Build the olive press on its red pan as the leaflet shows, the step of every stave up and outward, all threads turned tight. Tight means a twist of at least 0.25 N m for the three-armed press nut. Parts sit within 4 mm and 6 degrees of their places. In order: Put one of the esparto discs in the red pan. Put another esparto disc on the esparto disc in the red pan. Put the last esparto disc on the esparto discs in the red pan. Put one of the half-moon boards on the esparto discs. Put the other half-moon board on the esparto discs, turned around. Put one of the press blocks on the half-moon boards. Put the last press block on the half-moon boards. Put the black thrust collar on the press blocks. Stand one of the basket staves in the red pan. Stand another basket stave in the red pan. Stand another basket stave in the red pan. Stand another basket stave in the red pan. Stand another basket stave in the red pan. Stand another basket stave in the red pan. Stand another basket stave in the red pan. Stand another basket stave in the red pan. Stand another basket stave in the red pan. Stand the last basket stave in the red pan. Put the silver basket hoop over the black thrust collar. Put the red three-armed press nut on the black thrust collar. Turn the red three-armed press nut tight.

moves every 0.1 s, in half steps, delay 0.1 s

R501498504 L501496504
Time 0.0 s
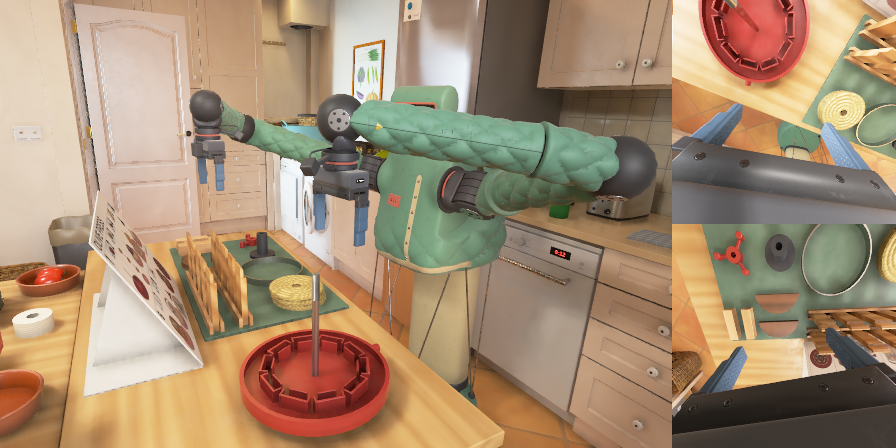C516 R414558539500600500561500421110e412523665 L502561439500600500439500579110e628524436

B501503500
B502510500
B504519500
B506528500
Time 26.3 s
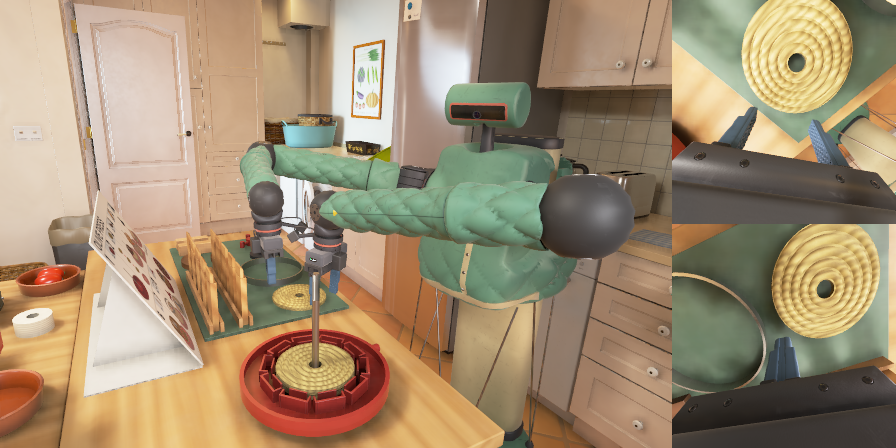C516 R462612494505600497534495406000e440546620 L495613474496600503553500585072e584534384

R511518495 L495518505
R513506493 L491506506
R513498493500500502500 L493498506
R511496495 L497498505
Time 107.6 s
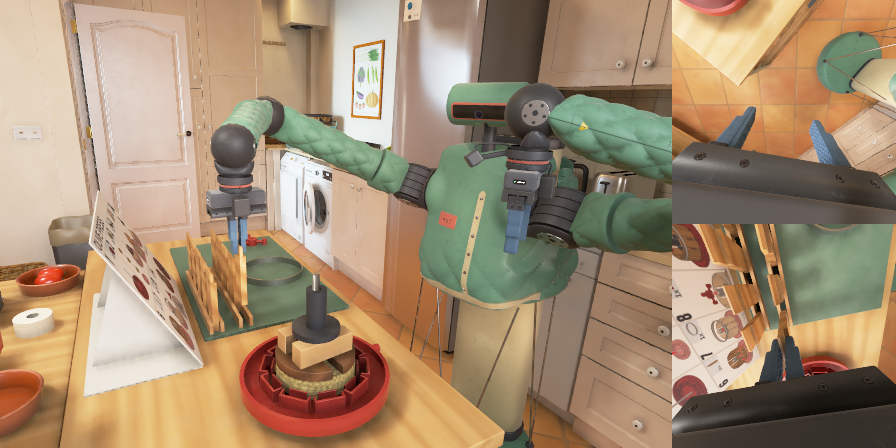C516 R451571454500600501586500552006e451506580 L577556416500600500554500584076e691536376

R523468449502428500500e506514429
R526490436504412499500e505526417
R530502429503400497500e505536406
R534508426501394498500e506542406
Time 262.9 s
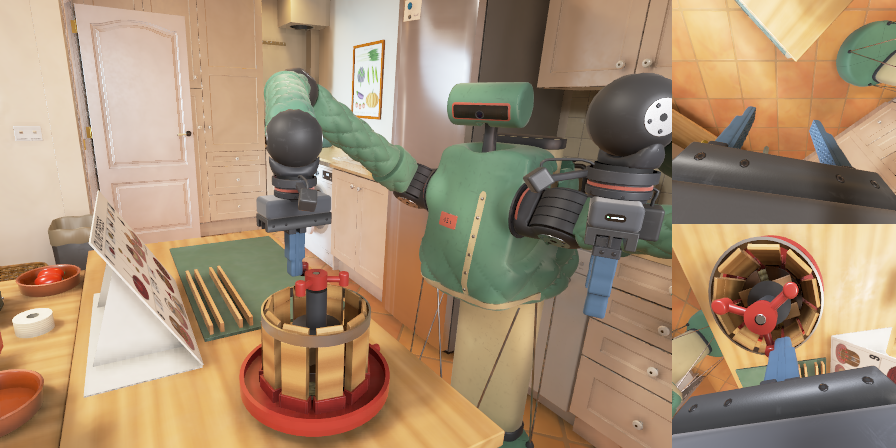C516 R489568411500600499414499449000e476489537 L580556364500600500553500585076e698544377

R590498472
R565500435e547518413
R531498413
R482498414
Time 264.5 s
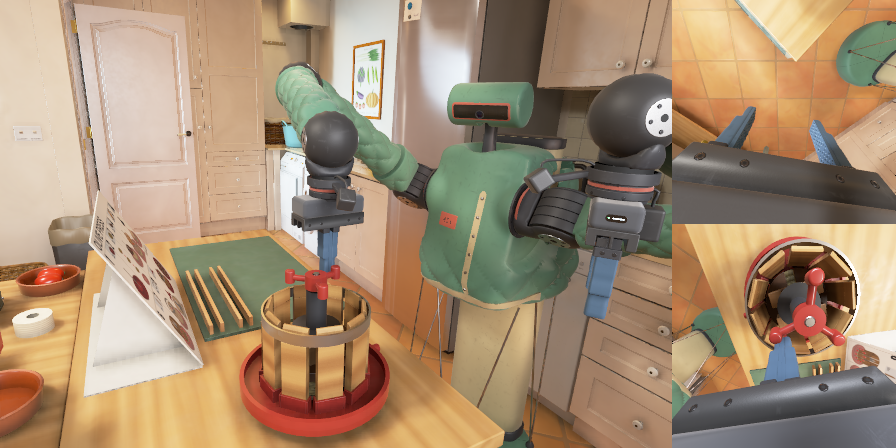C516 R501568409499600500414499449000e481489530 L580556364500600500553500585076e697544377

R502500411e540546402
R471498429
R453496458
R452494481
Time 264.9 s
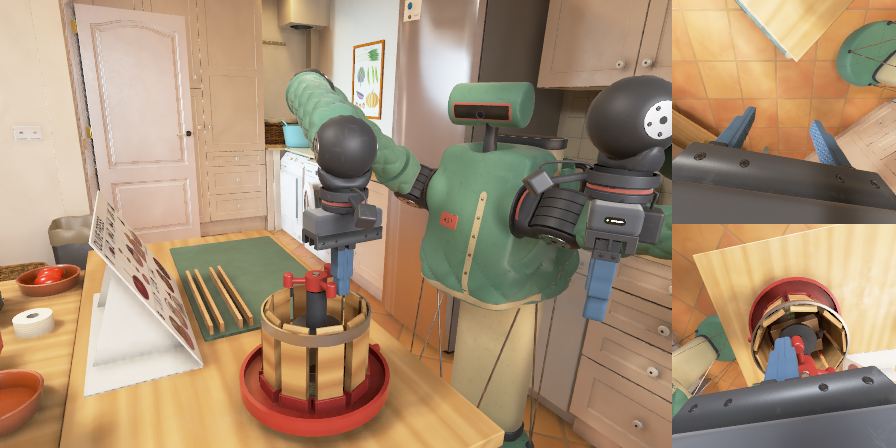C516 R500569392500600501414500449000e486496517 L579557364500600500553500585076e697543377

R462496495
R477496499
hold
hold
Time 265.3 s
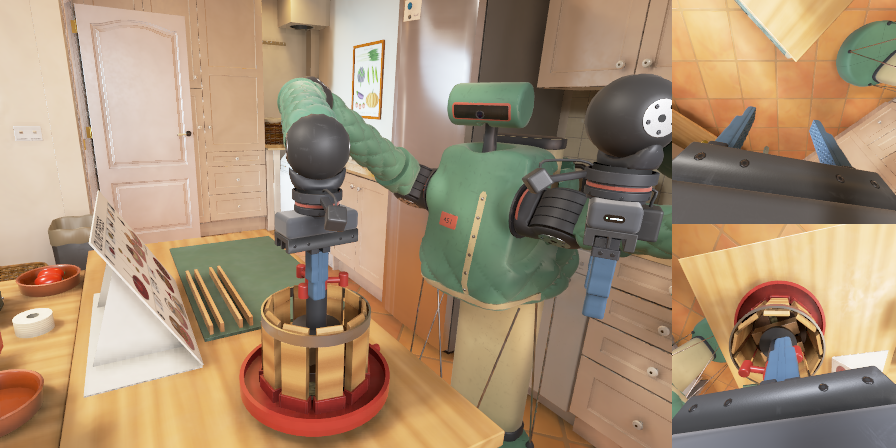C516 R493569389500600500414500449000e485498516 L579556364500600500553500585076e697543377

hold
R485496508
R468496512
R454498523
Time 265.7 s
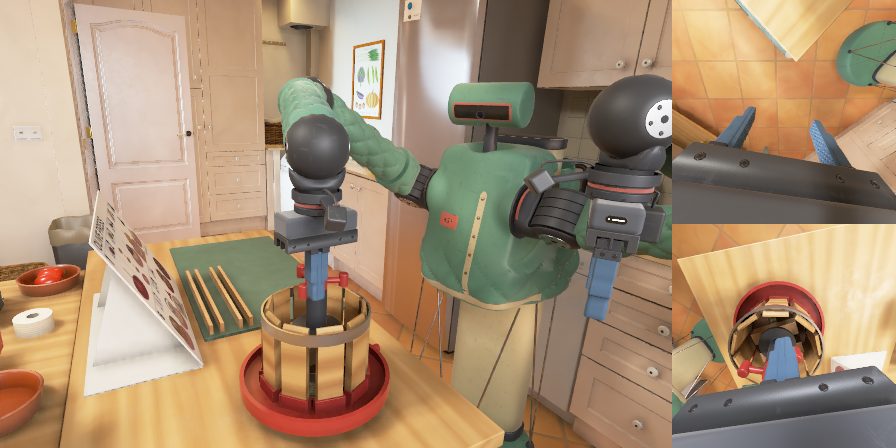C516 R491569390500600500414500449000e484498518 L580556364500600500553500585076e697543377

R452498538e480510513
R460498567
R479496591
R520496592
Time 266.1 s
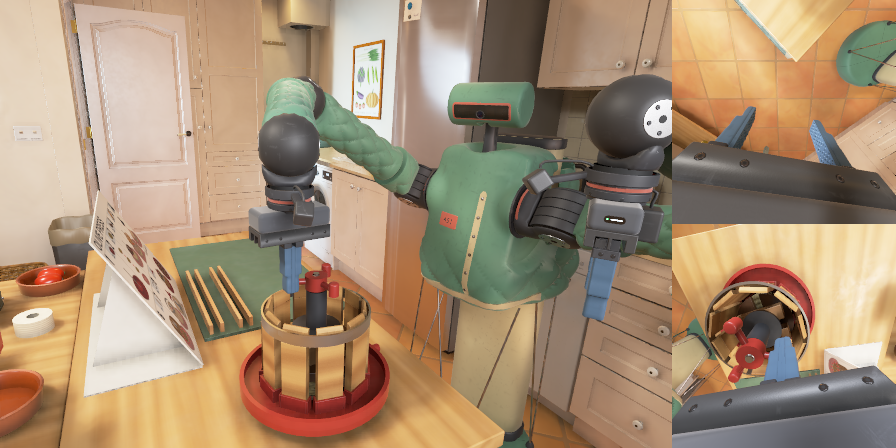C516 R482569400500600500414500449000e476495530 L579556364500600500553500585076e697543377

R556496579e493474541
R585498539e518478500
R594498498
R584498453
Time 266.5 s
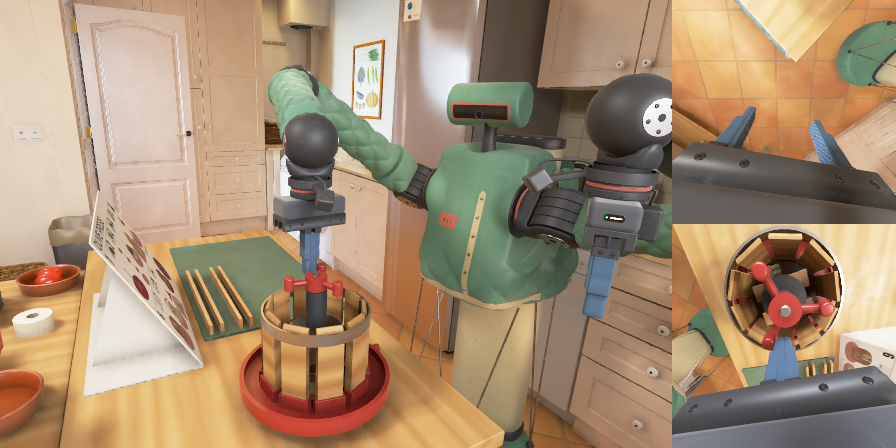C516 R495569413500600499414499449000e478488535 L579556364500600500553500585076e698544377

R554498424
R508500414
R468498417e531552413
R429498445
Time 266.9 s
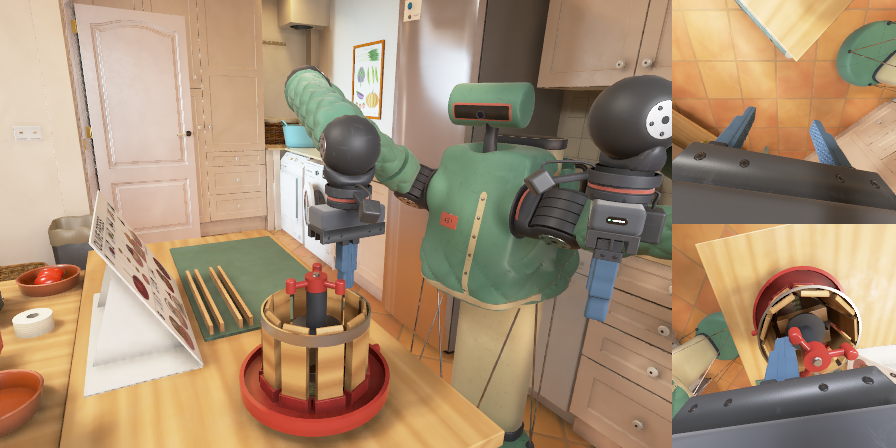C516 R503569395500600501414500449000e486494519 L579557364500600500553500585076e697544377

R411496482
R414496518
R431496545
R458496557e474500531
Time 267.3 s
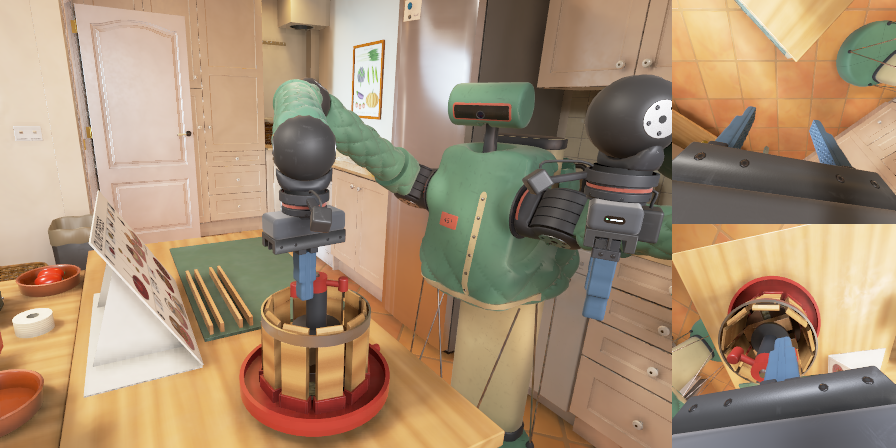C516 R486569393500600500414500449000e480498522 L579556364500600500553500585076e697543377

R479496558
R497496550
R505498540
R509498531
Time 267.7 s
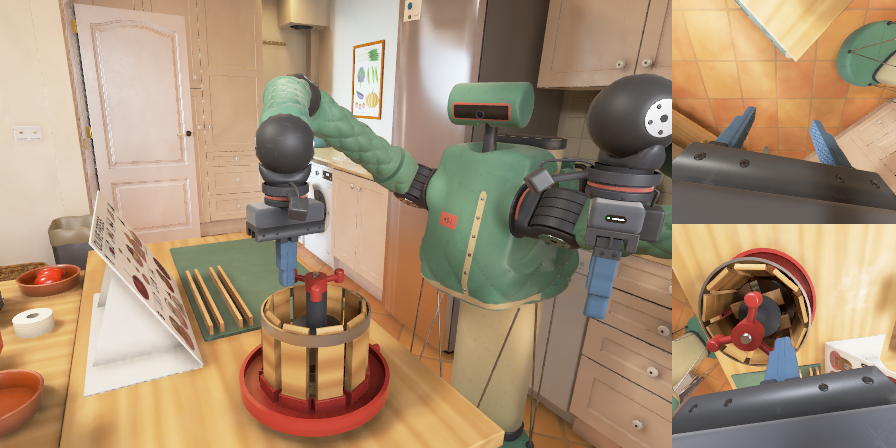C516 R482569404500600500414500449000e476494531 L580556364500600500553500585076e697544377

R508496525
R509496519
R510496516
R510496516
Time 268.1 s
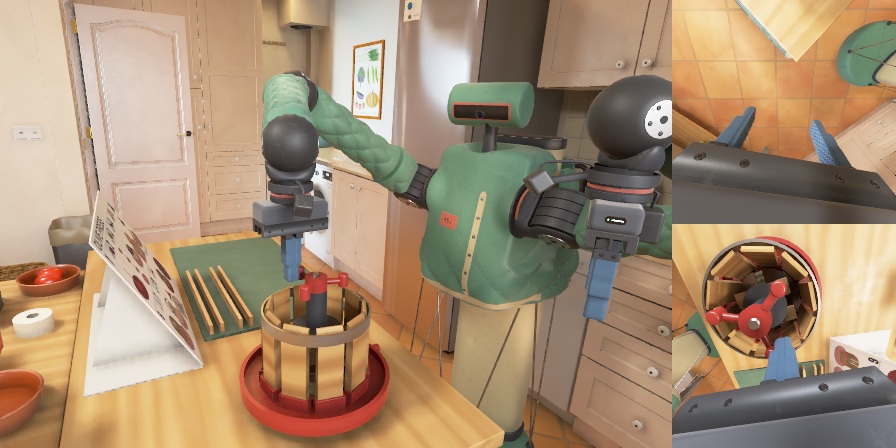C516 R483569408500600499414500449000e475493535 L579556364500600500553500585076e697544377

R508496515
hold
hold
R501494506
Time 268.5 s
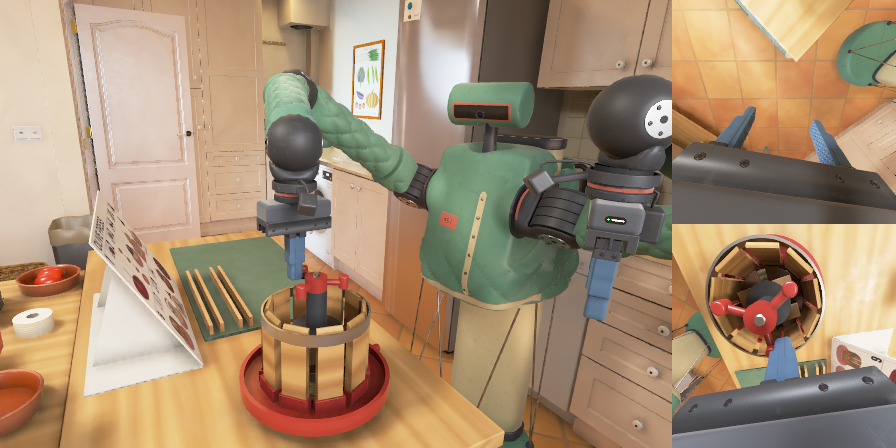C516 R484569408500600499414499449000e475492536 L579556364500600500553500585076e697544377

R499490502
R496470499
R497450497
R497450497
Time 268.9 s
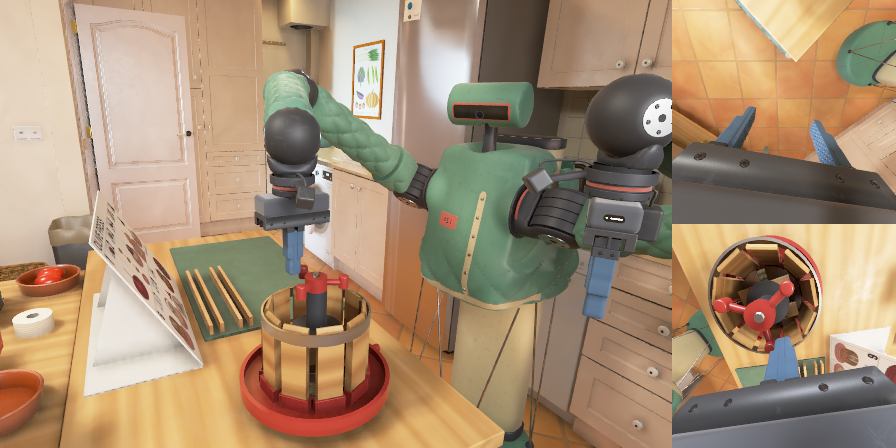C516 R483564408500600500414500449000e476491535 L579556364500600500553500585076e697544377

R500466500e513500478
R500480502
hold
hold
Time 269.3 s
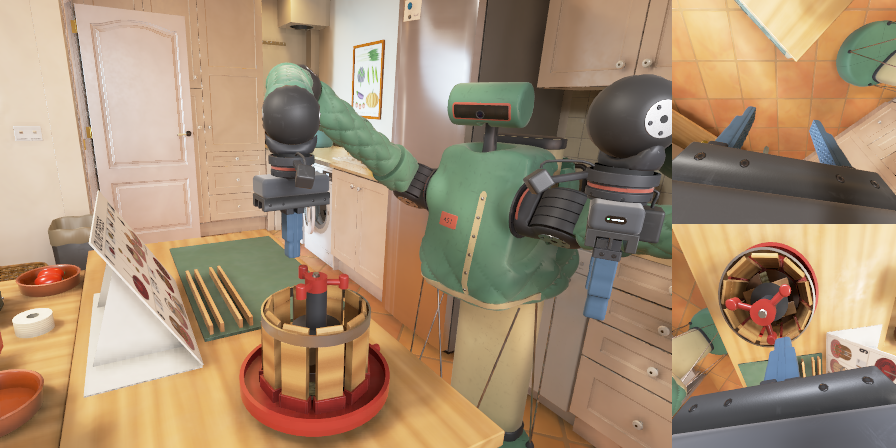C516 R483559407500600500414500449000e477489535 L579556364500600500553500585076e697544377

hold
R498492509500500500540 L501496504500500500534
R495486515500500500540
R488474529500500500540
R480460544500500500540
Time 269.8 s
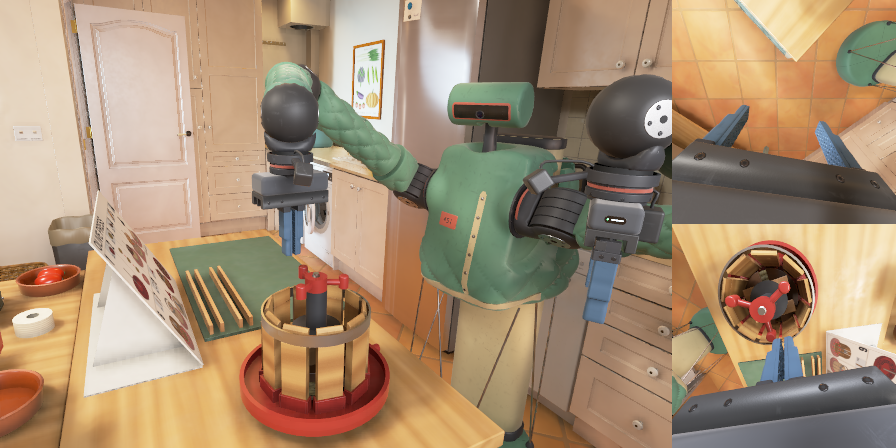C516 R482558409500600500414500449026e476488538 L579556364500600500553500585110e697544377

R473446558500500500540
R470440565500500500540
R473442560500500500535e495484538
R477454549
